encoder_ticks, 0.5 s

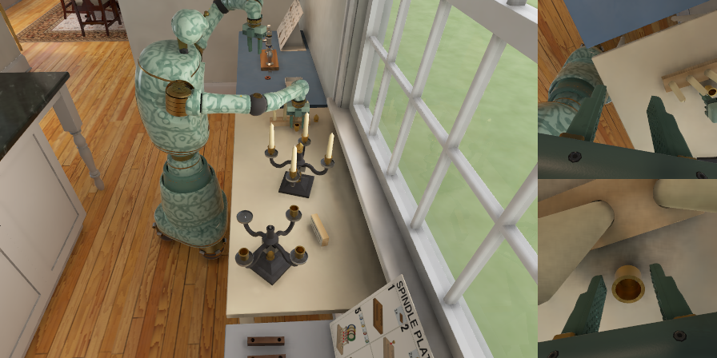R joints 91 -2 -89 45 -129 101 -67, 607 -9 31, 0 0 -100, 99 -12 0, 47. L joints 146 48 -105 110 -97 122 -106, 409 216 337, 0 0 -100, 82 -58 0, 44. Torso joints 268. Base. Camera 346 -1482 1023, 6 73 -68, 100 -8 0
3080,2025,1034,2565,576,3197,1290,47,3712,2590,857,3305,948,3432,847,44,268,0,0,2048

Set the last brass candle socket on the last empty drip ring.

3077,2026,1034,2565,576,3193,1290,7,3711,2590,857,3305,948,3432,847,44,268,0,0,2048
